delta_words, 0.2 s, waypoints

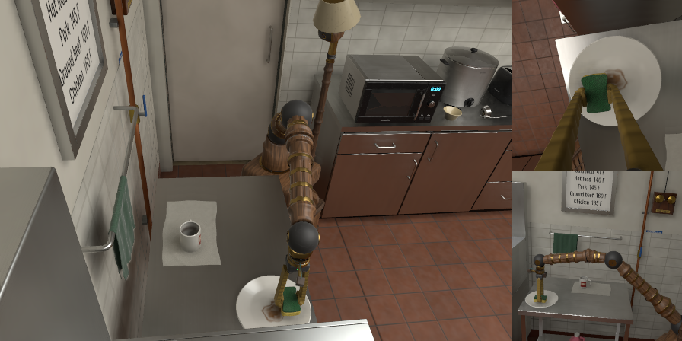R 202 1204 781, 0 100 0, -99 0 -13, 50. Camera 1273, 4 63 77, 100 -7 0

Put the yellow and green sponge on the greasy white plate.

R right 3 down 20 near 1 close 2
